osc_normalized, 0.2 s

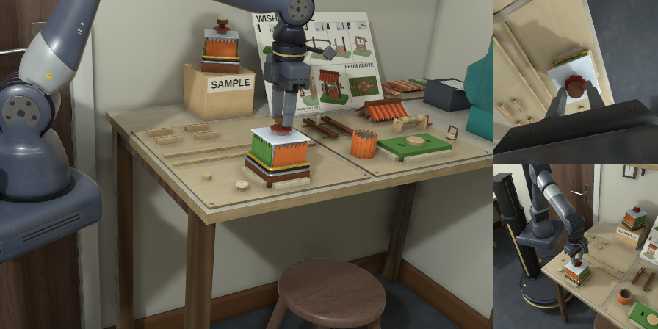R 428 -341 134, 0 0 -100, -48 -88 0, 38. Base. Camera -542 -953 507, 75 53 -39, 60 -79 7

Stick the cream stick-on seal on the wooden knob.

[0.004, -0.002, 0.046, 0.000, 0.000, 0.000, 0.30, 0.000, 0.000, 0.000]
